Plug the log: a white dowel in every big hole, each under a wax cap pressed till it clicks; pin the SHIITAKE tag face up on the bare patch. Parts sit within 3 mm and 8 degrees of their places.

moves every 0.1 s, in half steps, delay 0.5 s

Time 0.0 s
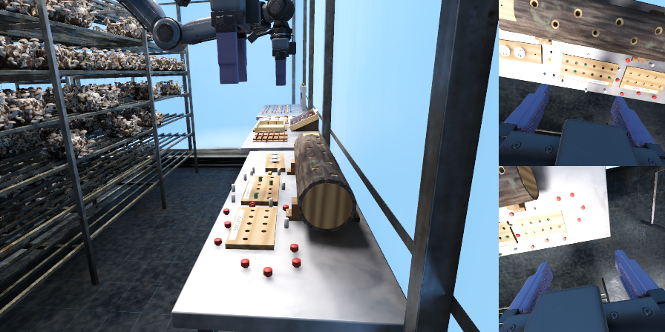C516 R489505395500600500488500401094e428407367 L521510515500600500488500401094e434469534

hold
B501498495
B504493483
B507486468
B510480453
B512476442
B513473435
B513471432
B513472434
B512475441
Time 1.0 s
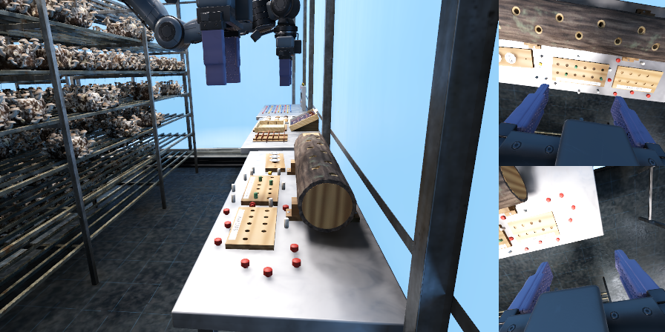C516 R484505383500600500481500402094e423407361 L524510500500600500481500402094e437469527

B510480451
B507485464
B503492480
hold
hold
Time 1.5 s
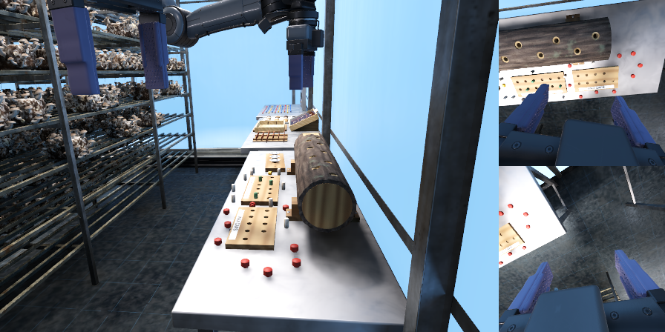C516 R459504339500600500458500409094e395407334 L527510444500600500458500409094e449469492

hold
hold
hold
hold
R500502500 L500502500
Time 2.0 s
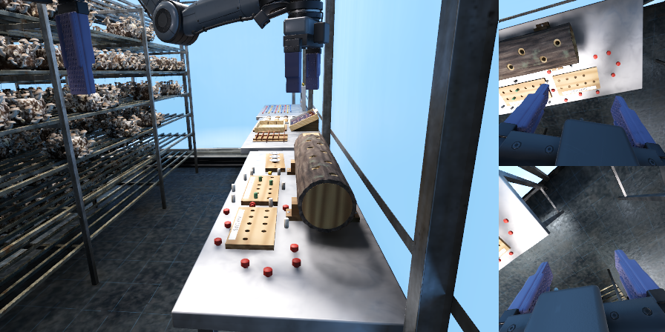C516 R447505326500600500449500414094e379407325 L524511424500600500449500414094e451469475

R500512500e500512500 L500512500e500512500
R500524500e500526500 L500524500e500526500
R498536502e500536500 L500536502e500538500
R500546500e500544500 L500546500e500542500
R500554500e502550500 L500556500e500544502
R500550500e502546500 L500550500e500542502
R502542500e500540500 L500540500e500540500
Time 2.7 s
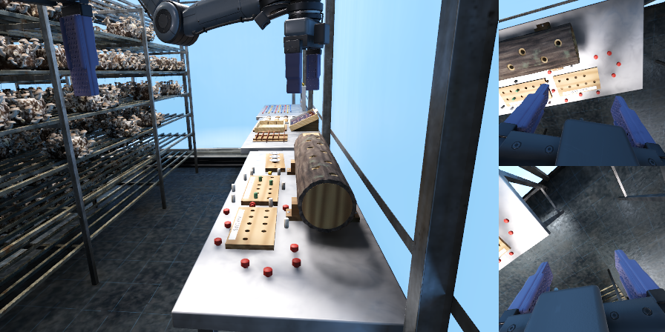C516 R447506326500600500449500414094e380408325 L524512424500600500449500414094e451470476

R500538500e500540500 L500538498e500540500
R500540500e500540500 L500540500e500540500
R500540500e500540500 L500540502e500540500
R500538500e500540500 L500538500e500540500
R500536500e498538500 L500536498e500540500
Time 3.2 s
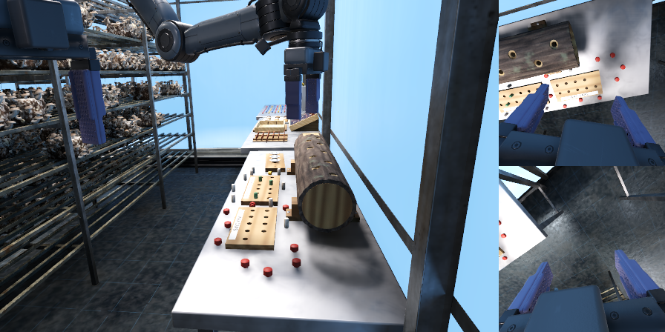C516 R447519326500600500449500414094e380420325 L524525424500600500450500414094e451481476

R500538500e500538500 L500538500e500540500
R500538500e500538500 L500538500e500540500
R500540500e500540500 L500540500e500540500
R500536500e498538500 L500536500e500540498
R500524500e498530498 L500524502e500536498
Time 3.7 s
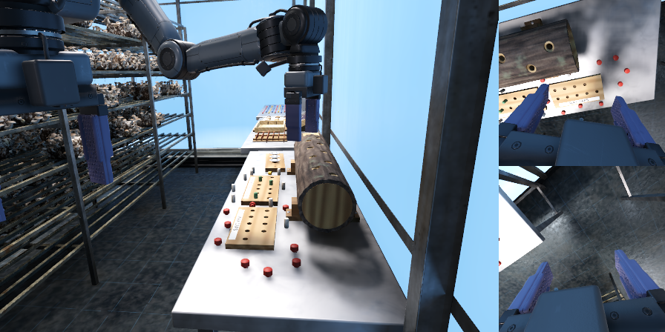C516 R447529326500600500450500414094e380431325 L524535424500600500450500414094e451492476

L500508500
L500502498
hold
hold
hold
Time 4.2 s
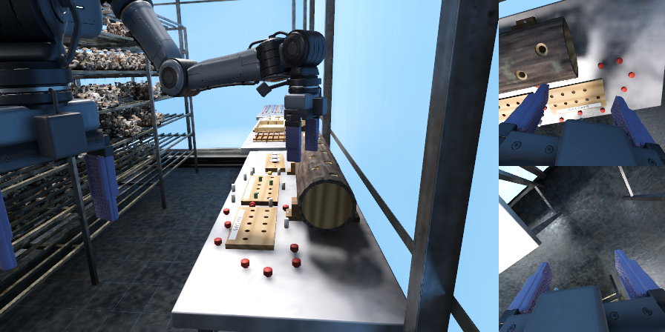C516 R447540326500600500449500414094e380442325 L524546424500600500450500414094e451503476

R500502500 L489516516500494498460
L478532535500486498460
L462546556500480498460
L453552569498474498500
L446556578498474500500
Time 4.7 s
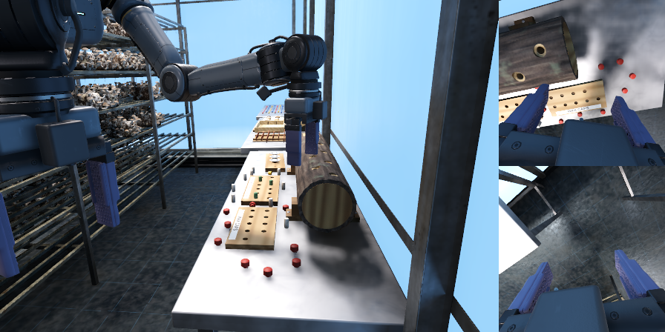C516 R447541326500600500449500414094e380443325 L524547424500600500450500414094e451505476

L445554580500474500460
L447550580500474502462
L445546582501476504500
L443544581501478504500
L443544581501480504500
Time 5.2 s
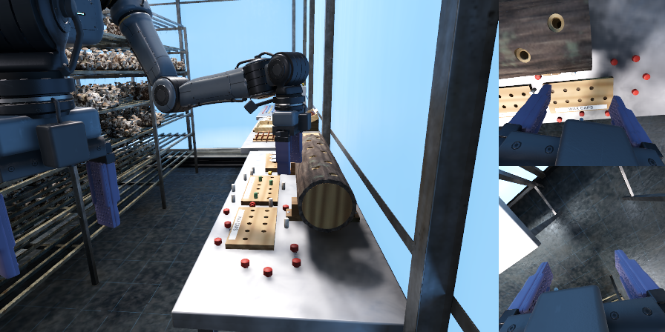C516 R447541326500600500450500414094e380443325 L516556435502600500463500407080e441515485

L441544581500478502500
L441546579500476500500
L442548577502474498500
L444544573502476498500
L455534559500482500500
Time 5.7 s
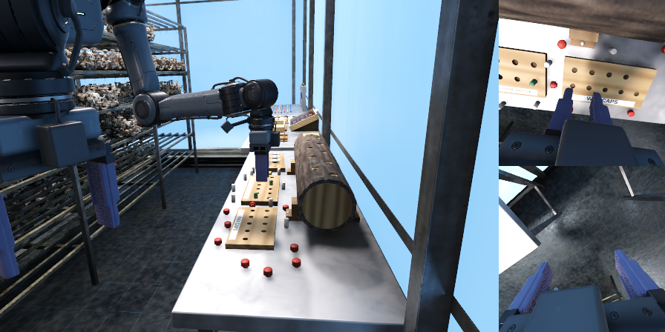C516 R447541326500600500449500414094e380443325 L501569457500600500485500401028e421524499

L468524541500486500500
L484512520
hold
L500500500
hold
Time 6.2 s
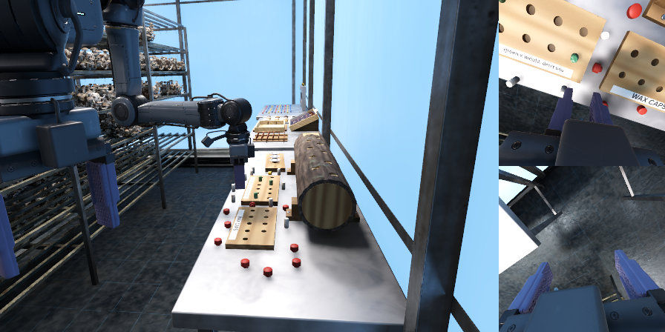C516 R447541326500600500449500414094e380443325 L485582479500600500508500400028e400525511

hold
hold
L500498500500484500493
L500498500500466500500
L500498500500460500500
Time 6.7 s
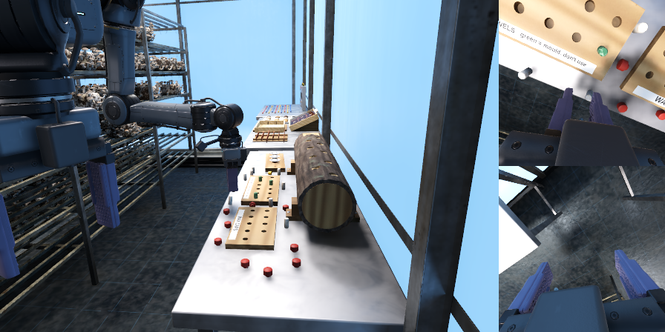C516 R447541326500600500449500414094e380443325 L480585484500600500514500401028e395525513

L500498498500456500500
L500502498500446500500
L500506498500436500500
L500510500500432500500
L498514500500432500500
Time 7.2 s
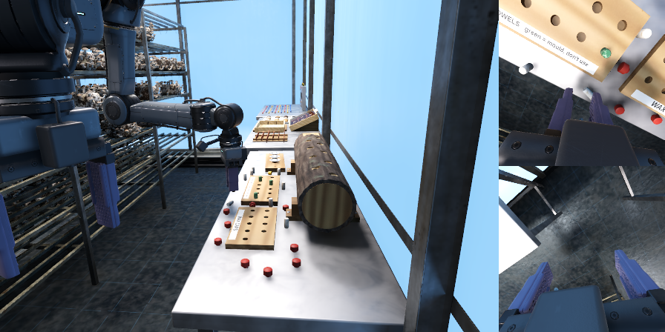C516 R447541326500600500449500414094e380443325 L480585484500600500526500403028e395525513

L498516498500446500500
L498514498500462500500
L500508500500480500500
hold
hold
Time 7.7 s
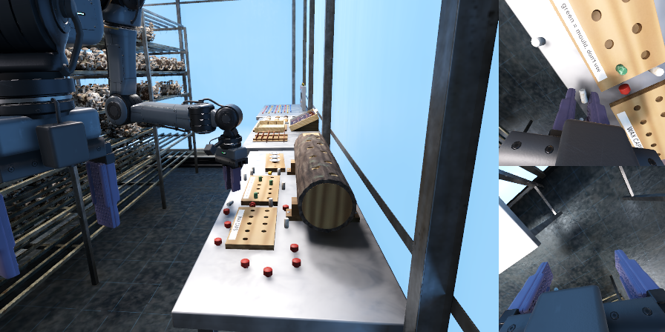C516 R447541326500600500449500414094e380443325 L481586484500600500572500431021e396525514

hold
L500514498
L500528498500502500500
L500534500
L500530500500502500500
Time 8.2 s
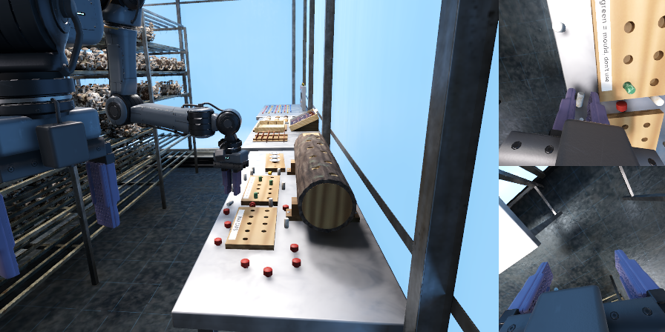C516 R447541326500600500449500414094e380443325 L480589484500600500590500457021e396525513

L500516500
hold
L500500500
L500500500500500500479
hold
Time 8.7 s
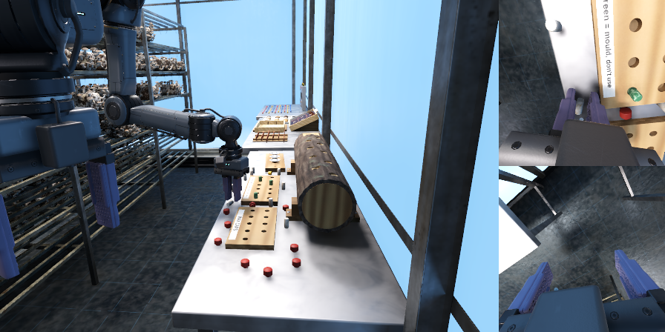C516 R447541326500600500449500414094e380443325 L480594484500600500590501456021e396525511

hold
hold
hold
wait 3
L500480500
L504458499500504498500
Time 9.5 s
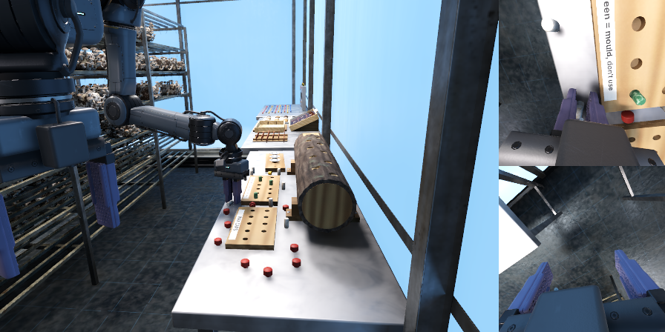C516 R447541326500600500449500414094e380443325 L480596484499600500589501455012e396525510

L530448493503520496500
L559448486507538495500
L581444480508550491500
L589440479508556489500
L590440475508558487500
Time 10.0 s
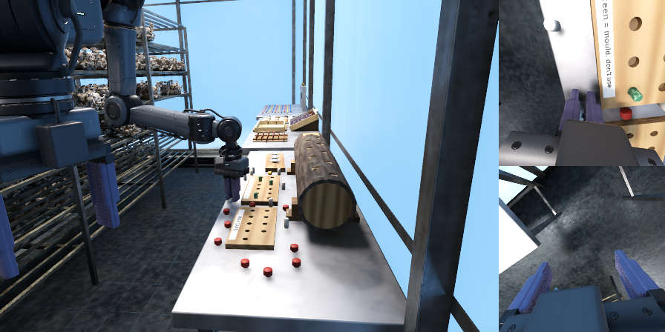C516 R447541326500600500449500414094e380443325 L480592484500600500589500455011e396525511

L592440476509558485500
L592442474507558483500
L592442472505556483500
L593442470505556481500
L593442470504556480500
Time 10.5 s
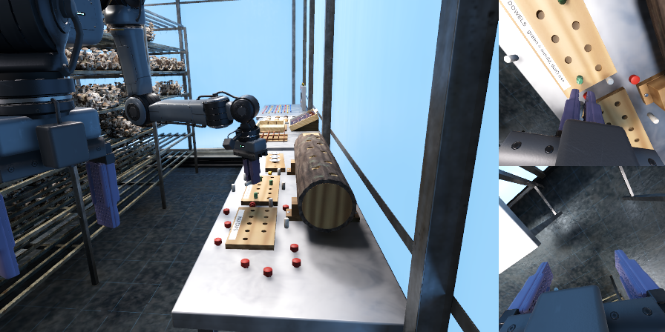C516 R447541326500600500449500414094e380443325 L499577479509599505563498423011e411525516

L591442467504554478500
L587446467502550478500
L572458474499540482500
L548470482498528487500
L522484490499514492500
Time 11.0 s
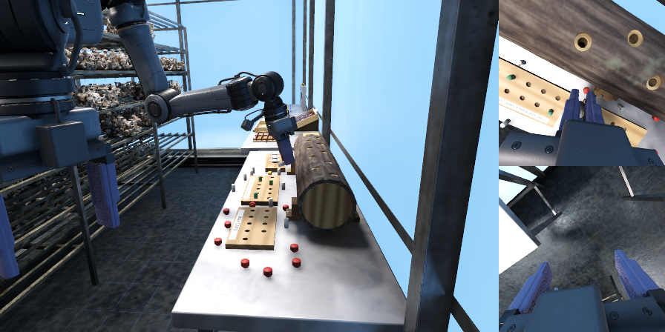C516 R447541326500600500449500414094e380443325 L525561471527596502513498401011e428523512

L507496497
hold
hold
L504502501496500489500e494506523
L510504500492502474500
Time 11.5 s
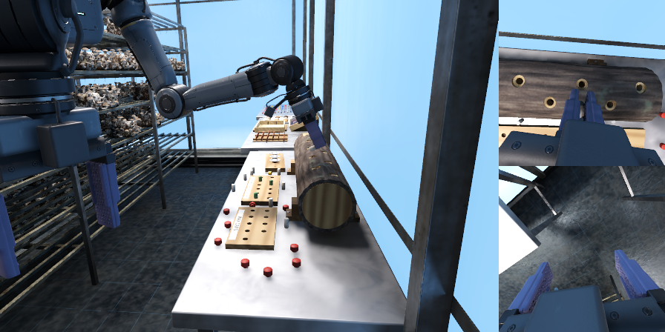C516 R447541326500600500449500414094e380443325 L543549465541591490475500403011e439519504

L512506502487504459500
L514504499481506448500e450510587
L513504498480506442500e449504582
L513502498481504438500
L509500497483500438500
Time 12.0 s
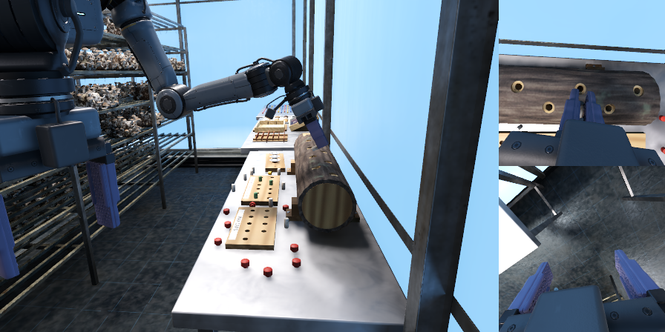C516 R447541326500600500449500414094e380444325 L544549464547587488475500403011e439520506

L506498499484496440500
L504496499486494443500
L500496498487492445500
L498496498490494455500
L496496497491496470500
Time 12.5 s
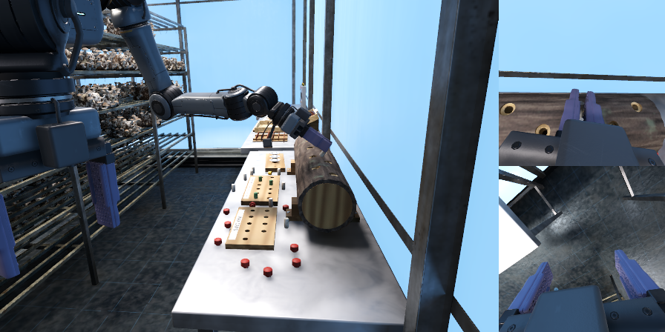C516 R447541326500600500449500414094e380444325 L548551464582551473470498405011e428522526

L500496500495498485500
L500498500
hold
hold
L500514500
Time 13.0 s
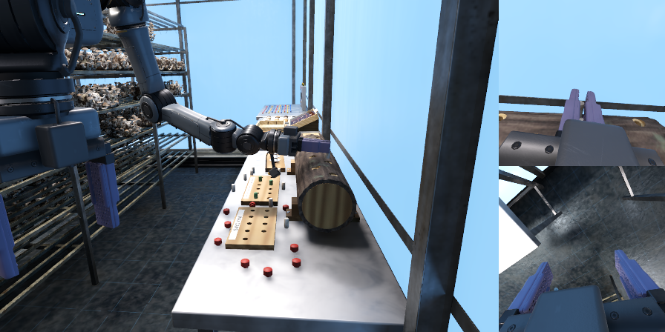C516 R447541326500600500449500414094e380444325 L548550463597505475475500403011e421524522

L498526500
L498524498
L500516498
L500514500
L500514500
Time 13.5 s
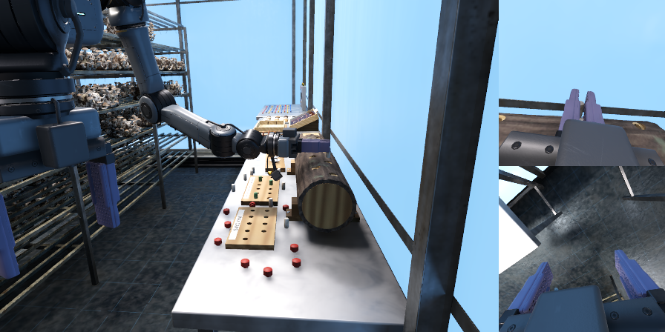C516 R447541326500600500449500414094e380444325 L548550463597500475475500403011e421524520

L500512498
hold
hold
hold
L500500500500500500510
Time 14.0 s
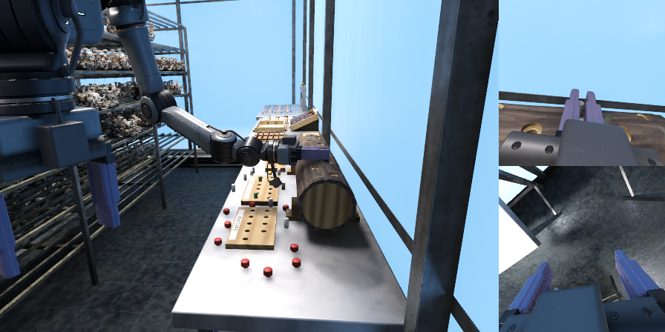C516 R447541326500600500450500414094e380444325 L548555463597500475475500403011e422524518

hold
hold
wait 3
L498490500500500500507
L496472501500498502500
L479472513502492511500
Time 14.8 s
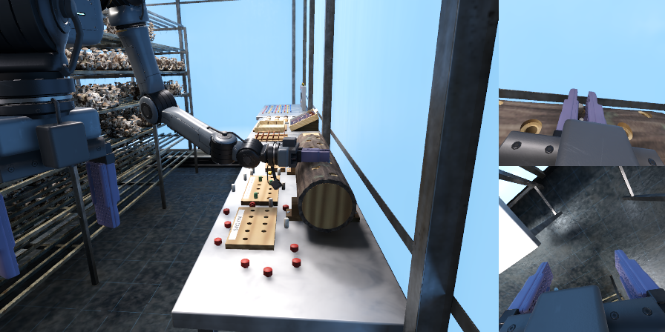C516 R447541326500600500449500414094e380444325 L548556463597500475475500403021e422524517

L452486532505484527500
L426510548507478542500
L417528556505474552500
L416542560502474555500
L420552561498474557500
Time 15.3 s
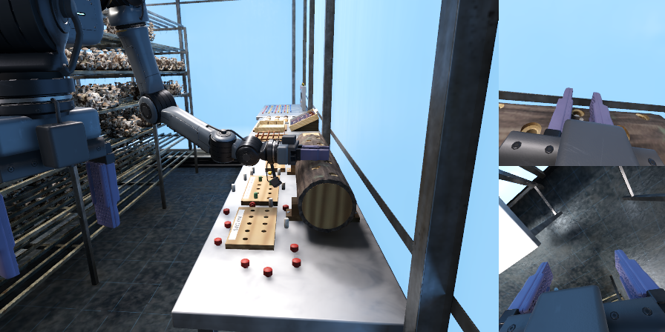C516 R447541326500600500449500414094e380444325 L548553463597501476476500403028e421524518

L420558563496474558500e461498493
L420560563492474557500
L420560563488474557500
L416558560484470558500
L415554558482468556500
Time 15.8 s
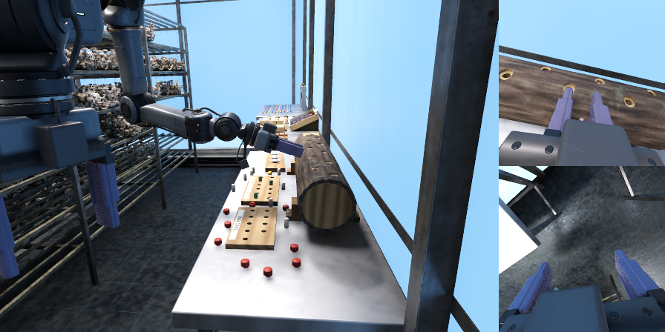C516 R447541326500600500449500414094e380444325 L529556476592540495496498400028e402525522

L415550554482466556500
L414546552482462556500
L419540546482460554500
L430532540486466546500
L448522529488474534500
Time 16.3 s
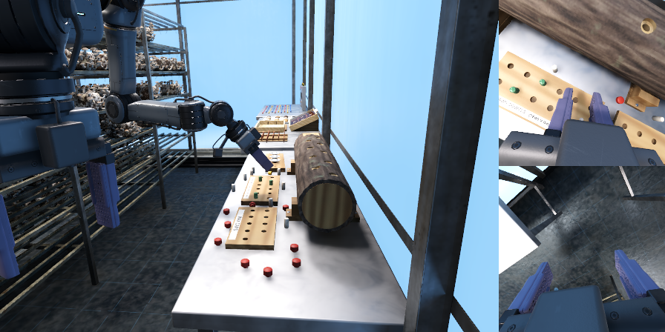C516 R447541326500600500449500414094e380444325 L506572493557582508523494403028e393524519

L469512517492484521500
L487506506
hold
hold
L502500500500500502500
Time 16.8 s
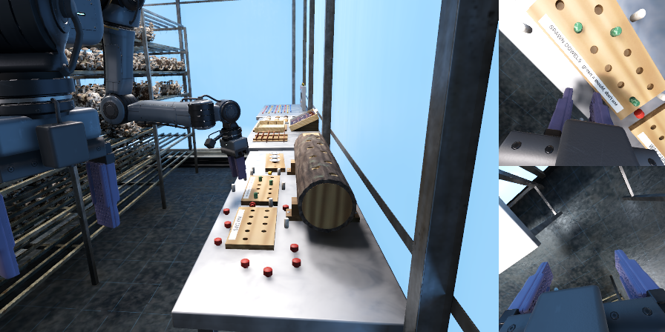C516 R447541326500600500449500414094e380444325 L484583506510599503556497417028e392524515

hold
hold
L500514500
L500528500
L500532498500498498500
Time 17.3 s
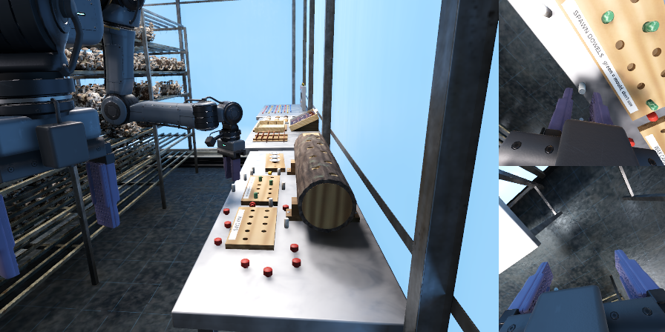C516 R447541326500600500449500414094e380444325 L479585508500600500561500421028e393524514

L502528500
L500516500
hold
hold
L500500500502500500472
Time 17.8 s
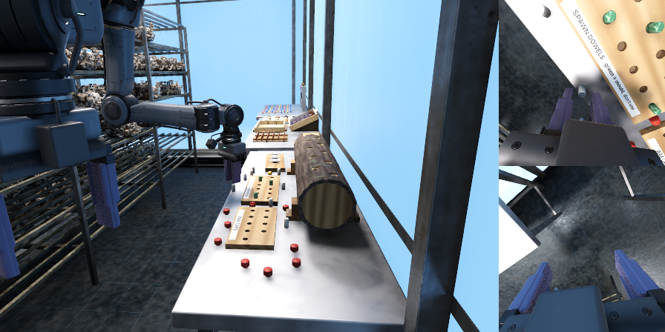C516 R447541326500600500449500414094e380444325 L480588508499600500562500421028e394525511

hold
hold
hold
hold
hold
